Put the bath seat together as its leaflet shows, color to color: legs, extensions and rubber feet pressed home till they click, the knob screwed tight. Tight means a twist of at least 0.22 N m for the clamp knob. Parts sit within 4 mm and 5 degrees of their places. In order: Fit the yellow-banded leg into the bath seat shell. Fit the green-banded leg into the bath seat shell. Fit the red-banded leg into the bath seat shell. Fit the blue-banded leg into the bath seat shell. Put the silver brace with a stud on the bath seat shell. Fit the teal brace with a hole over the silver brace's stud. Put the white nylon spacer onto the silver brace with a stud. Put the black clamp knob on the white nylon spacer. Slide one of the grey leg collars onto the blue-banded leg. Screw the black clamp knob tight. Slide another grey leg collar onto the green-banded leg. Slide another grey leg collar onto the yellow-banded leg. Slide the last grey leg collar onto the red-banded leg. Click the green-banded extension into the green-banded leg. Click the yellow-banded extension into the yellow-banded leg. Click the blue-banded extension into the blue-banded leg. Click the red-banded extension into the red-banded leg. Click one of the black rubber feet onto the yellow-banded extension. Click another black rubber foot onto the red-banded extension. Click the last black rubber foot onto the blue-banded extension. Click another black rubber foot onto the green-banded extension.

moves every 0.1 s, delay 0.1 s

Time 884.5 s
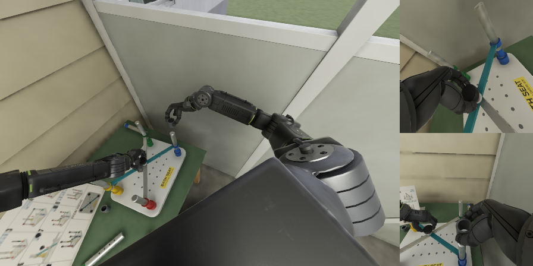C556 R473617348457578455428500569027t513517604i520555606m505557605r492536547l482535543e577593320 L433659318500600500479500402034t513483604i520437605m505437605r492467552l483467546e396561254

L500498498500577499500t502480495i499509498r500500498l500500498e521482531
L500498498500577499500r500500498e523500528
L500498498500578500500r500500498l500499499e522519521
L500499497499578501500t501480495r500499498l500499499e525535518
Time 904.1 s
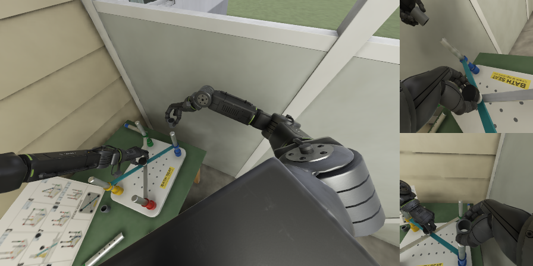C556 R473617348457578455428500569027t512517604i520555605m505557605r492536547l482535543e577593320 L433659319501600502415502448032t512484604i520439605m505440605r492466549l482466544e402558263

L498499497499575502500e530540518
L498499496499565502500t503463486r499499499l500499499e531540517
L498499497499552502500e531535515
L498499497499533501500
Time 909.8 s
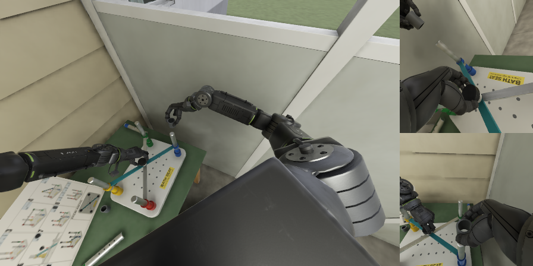C556 R473617348457578455428500569027t512517604i520555605m505557605r492536547l482535543e577593319 L432660318500600500421500439032t515484604i520439605m504440605r492466548l482466543e401558261

L500499498500512500500e503505502
L500499498500522500500t497466488m501518493r500499499l500499499e505510503
L500499498500528500500e506518504
L499499498500529500500
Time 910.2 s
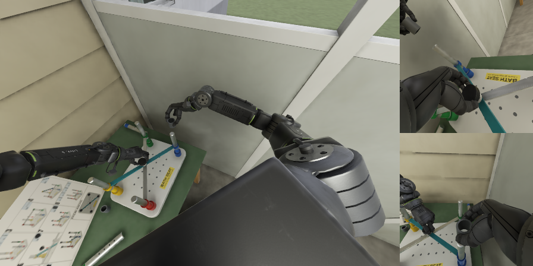C556 R473617348457578455428500569027t512517604i520555605m505557605r492536547l482535543e577593319 L432660318500600500409500458032t515484604i521439605m506440605r492465547l482465543e402560262

L499499498500524500500e506517502
L499499498500516500500
L499499498500509500500
hold
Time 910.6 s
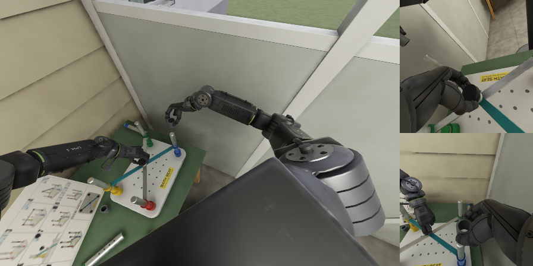C556 R473617348457578455428500569027t512517604i520555605m505557605r492536547l482535543e577593319 L432660318500600500404500474032t515484604i521439605m506440605r492465547l482465542e403563262

Lt496466487m499517493r499499500
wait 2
L499499498500504500500
L499499498500509500500e504507502
L500499499500515500500
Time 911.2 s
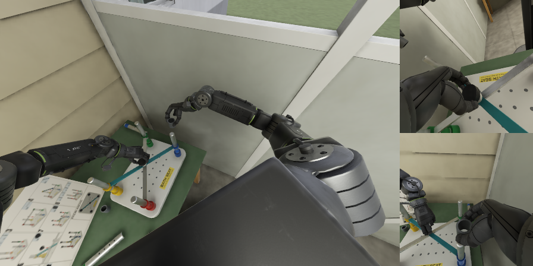C556 R473617348457578455428500569027t512517604i520555605m505557605r492536547l482535543e576593320 L432660318500600499403500476032t515484604i520439605m505440605r491464547l482465542e403564263

L500499499501519500500e508515503
L500499499501519500500
L499499498500517500500t495466487
L499499498500512500500
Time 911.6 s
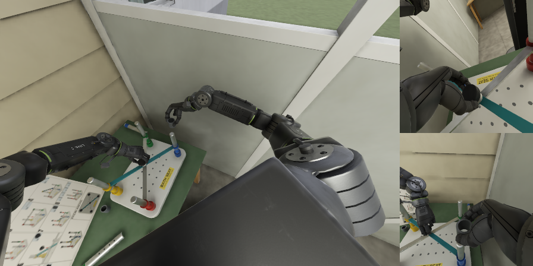C556 R473617348457578455428500569027t512517604i520555605m505557605r492536547l482535543e577593320 L432660318500600500400500493032t515484604i520439605m505441605r491464547l482465542e406568264

L499499498
hold
hold
Lt494466487
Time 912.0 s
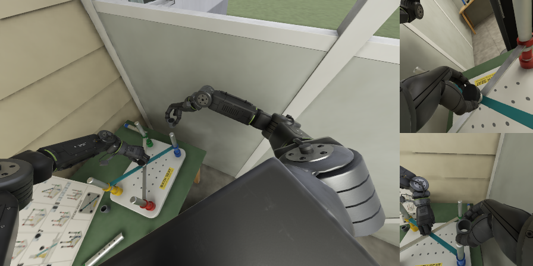C556 R473617348457578455428500569027t512517604i520555605m505557605r492536547l482535543e576593319 L432660318500600499400500501032t515484604i520439605m505441605r491464547l482465542e406568264

hold
Lt497474492i499516496m500513495
Lt497491498i500505499m500504499
Lt500501500i500499500m500499500
Rt502515497 Lt500501500i500499500m500499500
Lt500502500i500499500m500498500
